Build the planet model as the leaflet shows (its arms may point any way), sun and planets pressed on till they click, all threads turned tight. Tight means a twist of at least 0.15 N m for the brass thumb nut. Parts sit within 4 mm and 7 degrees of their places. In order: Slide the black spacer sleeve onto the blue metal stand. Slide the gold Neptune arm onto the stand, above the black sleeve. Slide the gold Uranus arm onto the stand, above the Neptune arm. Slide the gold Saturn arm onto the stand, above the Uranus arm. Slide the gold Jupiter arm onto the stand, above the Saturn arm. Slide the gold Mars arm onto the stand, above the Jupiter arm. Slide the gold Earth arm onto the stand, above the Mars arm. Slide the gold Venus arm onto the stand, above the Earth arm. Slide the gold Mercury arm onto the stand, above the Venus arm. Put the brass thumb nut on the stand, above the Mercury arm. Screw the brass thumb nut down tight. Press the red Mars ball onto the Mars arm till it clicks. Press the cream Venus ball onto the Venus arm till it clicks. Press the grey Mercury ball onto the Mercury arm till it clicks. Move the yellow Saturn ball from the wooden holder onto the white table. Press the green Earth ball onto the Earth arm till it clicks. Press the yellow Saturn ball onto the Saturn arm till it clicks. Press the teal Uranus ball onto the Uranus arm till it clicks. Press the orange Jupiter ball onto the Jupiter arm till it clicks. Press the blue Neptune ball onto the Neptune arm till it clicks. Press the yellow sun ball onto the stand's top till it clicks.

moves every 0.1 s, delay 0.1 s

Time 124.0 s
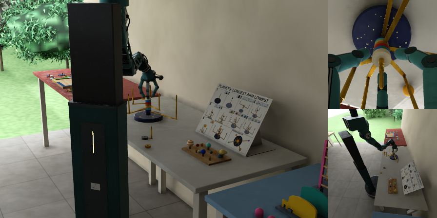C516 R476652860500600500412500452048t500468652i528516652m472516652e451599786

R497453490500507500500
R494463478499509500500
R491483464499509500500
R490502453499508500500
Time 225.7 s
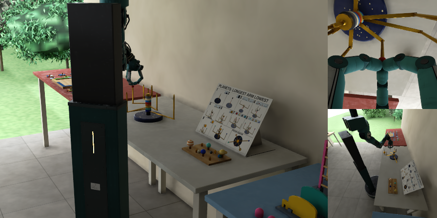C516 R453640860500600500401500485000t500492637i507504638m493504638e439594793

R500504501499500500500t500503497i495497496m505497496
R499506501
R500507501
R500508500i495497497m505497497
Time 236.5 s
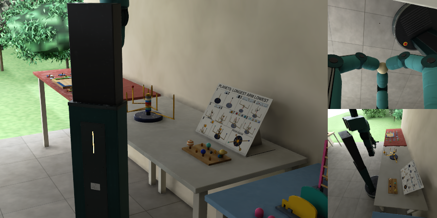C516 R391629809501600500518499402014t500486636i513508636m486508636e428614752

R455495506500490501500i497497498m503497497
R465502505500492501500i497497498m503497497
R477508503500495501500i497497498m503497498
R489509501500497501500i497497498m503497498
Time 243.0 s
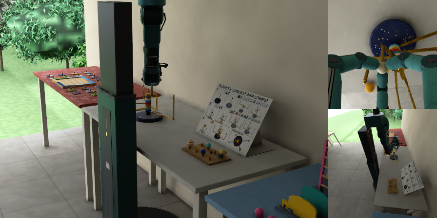C516 R482643873500600500481500402014t500486636i513508636m486508636e483611795

R500488500t500503498i498496498m502496498
R500492500i498496498m502496498
R500495500i498496498m502496498
Ri498496498m502496498
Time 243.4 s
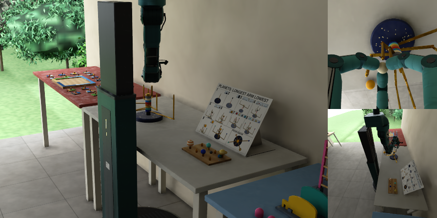C516 R482639873500600501481501402013t500486636i513508636m487508636e483610796

Ri498496498m502496498
Ri498496498m502496498
R500501500i498496498m502496498
R499507500i498496498m502496498
R499512500499500500500i498496498m502496498
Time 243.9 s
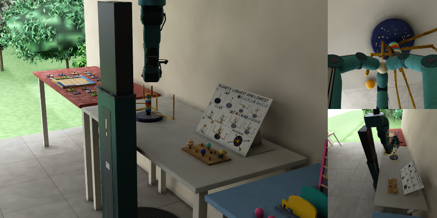C516 R482639873500600501481500402013t500486636i513508636m487508636e483610796

R499512499i498496498m502496498
R500510500i498496498m502496498
R500508500i498496498m502496498
R500507500i498496498m502496498
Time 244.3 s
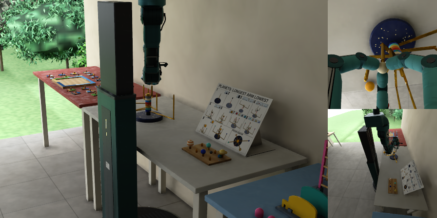C516 R482644873500600499481499402013t500486636i513508636m487508636e483611795

Ri498496498m502496498
R500502500i498496498m502496498
Rt500502499i498496498m502496498
Ri498496498m502496498
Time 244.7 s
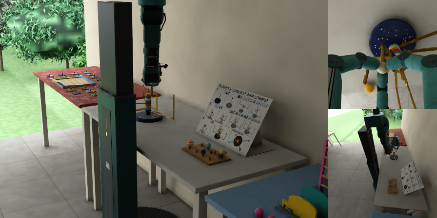C516 R482645873500600500481500402013t500486636i513508636m487508636e483611794

Ri498497499m502497499
Rt500501500i499499500m501499500
Rt500500499i501500500m499500500
Rt500499500i501501500m499501500
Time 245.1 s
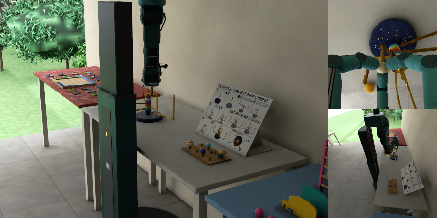C516 R482645873500600500481500402014t500485637i513508636m486508636e483611794

Rt500498500i502501500m498501500
Rt500497500i502501500m498501500
Rt500496500i503502500m497502500
Rm498501500
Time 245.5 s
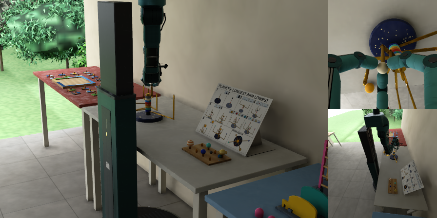C516 R482645873500600500481499402020t500482637i516509636m484509636e483611794

hold
hold
R500498500
R500490499
R500483499
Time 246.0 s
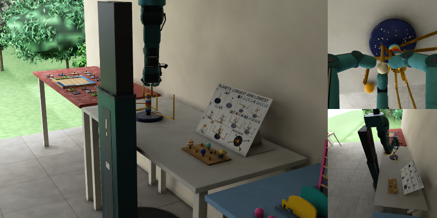C516 R482644873500600500481500402023t500480637i517510636m483510636e483611795

R500487499
hold
hold
hold
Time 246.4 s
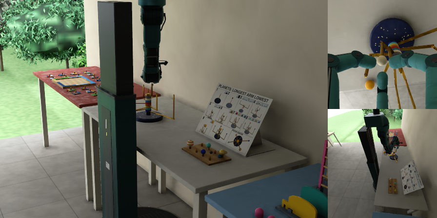C516 R482640873500600500481500402023t500480637i517510636m483510636e483610796

Rt500506500i496498500m504498500
hold
Ri496498500m504498500
Rt500504500i496498500m504498500
Rt500504500i496498500m504498500
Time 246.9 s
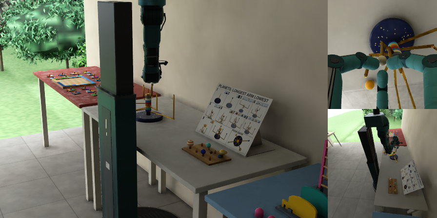C516 R482640873500600500481500402013t500486637i513508636m487507636e483610796

Rt500504500i496498500m504498500
Rt500504500i496498500m504497500
Rt500505500i496498500m504497500
Rt500505500i496498500m504497500
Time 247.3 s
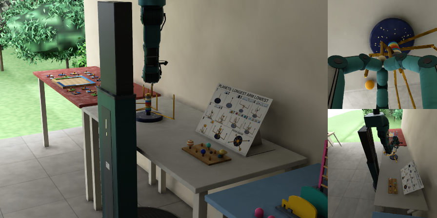C516 R482640873500600500481500402004t500491637i509505636m491505637e483610796

Rt500504500i496498500m505497500
R500501500t500501499i499499499m501499499
R501503500t500504497i496498497m505497496
R501506500501501500500m505497496
R500507501
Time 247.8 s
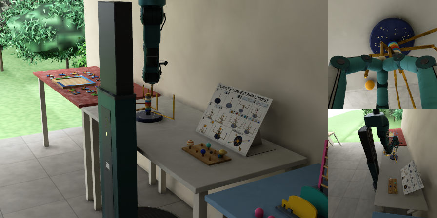C516 R482641873500600500481500402000t500493637i508504637m492504638e483610795

R500508500t500507496i492496495m508495494
R500509499t500513490i484491486m517490485
R500510499t500519484i477487476m524486475
Rt500519484i477487476m524486475
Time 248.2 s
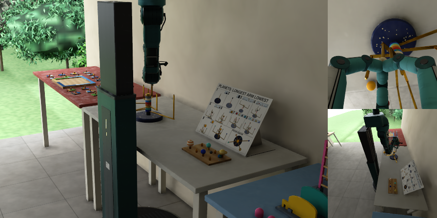C516 R482641873500600502480502402000t500494635i506504635m493504636e483611795

R501508499t500519485
hold
hold
R501495500t500516487i480489480m521488479
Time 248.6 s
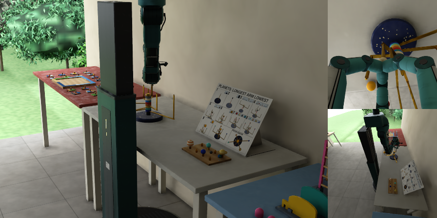C516 R482642873500600502480502402000t500494635i506504635m494504636e483611795

R502482499498501499500t500503495i492496491m508495491
R507473492500504499500t500488501i508505499m492504498
R514473481500507500500t500483501i514508501m486508500
R523482468500510500500m487508502
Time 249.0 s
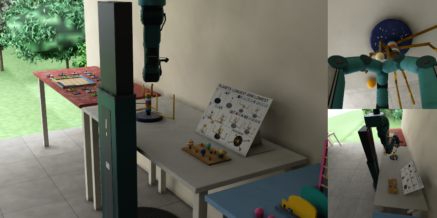C516 R485633869500600501475501403010t500485635i511506634m489506634e483610796

R530493460500513500500
R533502457499515500500
R533505458499517500500t500499500
R533506457499518500500
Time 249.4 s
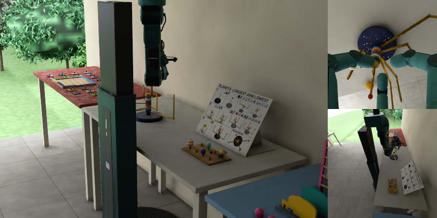C516 R498632851500600501455501411029t500477636i520511636m480511636e486614783

R532506457499519500500
R532506457499520499500
R532506457499521499500
R533506457499522500500
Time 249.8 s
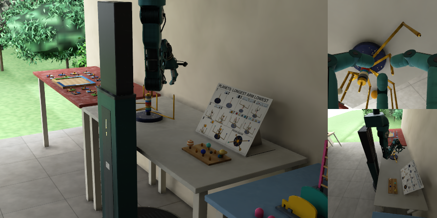C516 R511634833500600501431500428029t500477636i520512636m480511636e486616769

R533505457499523500500
R532506456499524499500
R531506456500525499500
R530506455500525499500
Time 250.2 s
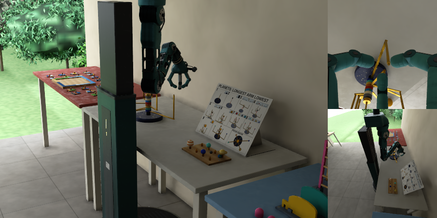C516 R524636814500600501410500456029t500477636i520512636m480511636e482616759

R528506454499525499500
R525506452499525499500
R523505452499525499500
R521506450499526500500
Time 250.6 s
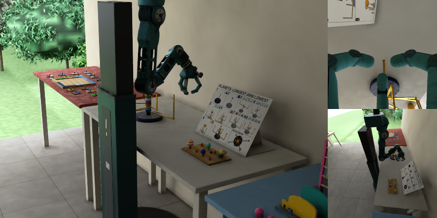C516 R535639793500600501400500492029t500477636i520512636m480511636e475616755

R519506450499526500500
R517506449499526499500
R516506448499526499500
R515506447499525500500
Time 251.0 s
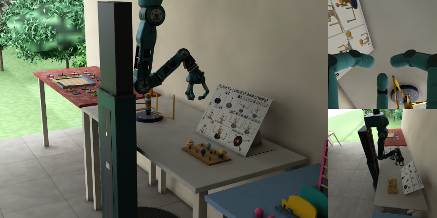C516 R542641771500600501405499531029t500477636i520512636m480511636e470615759

R515505447498525500500
R515505448498524499500
R515506448499524499500
R515506447499523500500
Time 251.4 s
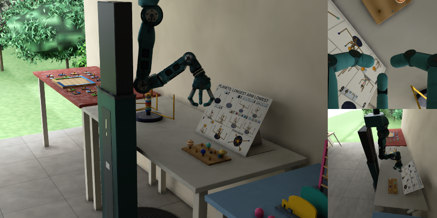C516 R547643749500600501422499562029t500477636i520512636m480511636e475616764

R515506447498522500500
R515508447498522500500
R514513449499521500500
R513524455499520500500
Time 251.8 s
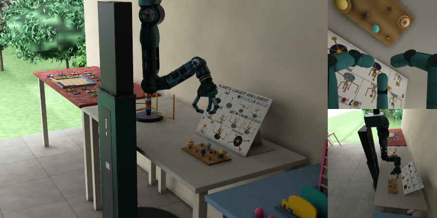C516 R552647727500600501446499584029t500477636i520512636m480511636e487617762

R511535463499518500500
R508544473498517500500
R506548482498516500500
R504548489499513499500
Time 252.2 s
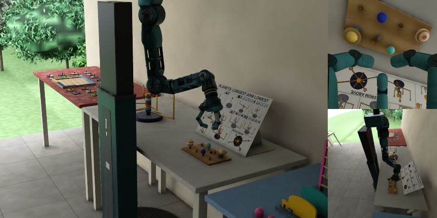C516 R555665714499600500469499595029t500477636i520512636m480511636e492616760

R503543494499510499500
R502533497499507499500
R501523499499505500500
R501512500
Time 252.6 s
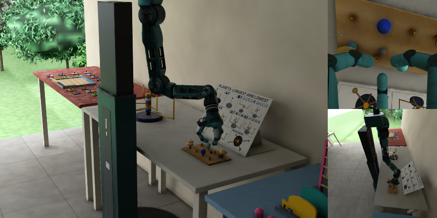C516 R556679712500600500481500598029t500477636i520512636m480511636e494616759

hold
R500500500500500499500
hold
hold
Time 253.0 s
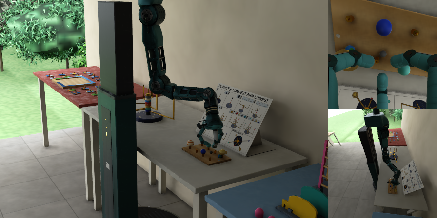C516 R556681712500600500481500598029t500477636i520512636m480511636e494616759

R499507502
R497514503
R497517503
R499517501
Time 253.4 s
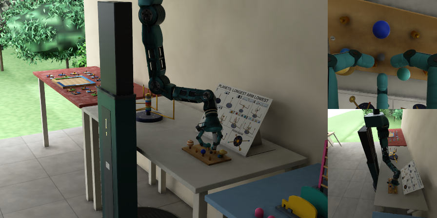C516 R555685713500600500481500598029t500477636i520512636m480511636e494616759

R500515500
R500512500
R500507500
hold
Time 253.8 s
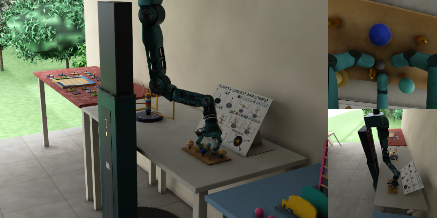C516 R555690713500600500481500598029t500477636i520512636m480511636e495616759

hold
R500501500
hold
R501501500
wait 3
Rt500505500i496498500m504498500
hold
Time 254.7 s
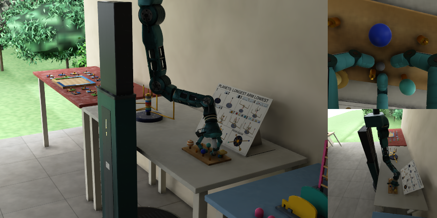C516 R556691713500600500481500598028t500478636i520511636m481511636e495616758

Rt500505500
Rt500503500i496498500m504498500
Rt500503501i496498501m504498501
Rt500503501
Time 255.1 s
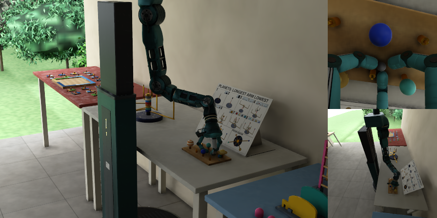C516 R556691713500600500481500598017t500483636i515509636m486508636e495616758

Rt500504500i496498500m504498500
Rt500504500i496498500m504497500
Rt500502500i498499500m504497500
Rt500500499i498499499m502499499
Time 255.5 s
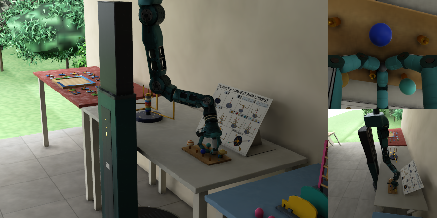C516 R556690713500600500481500598011t500487637i512507637m488507637e495616758

Rt500502497i496497496m504498496
hold
R499496500i496498497m503498497
R500486500t500502499i497498498
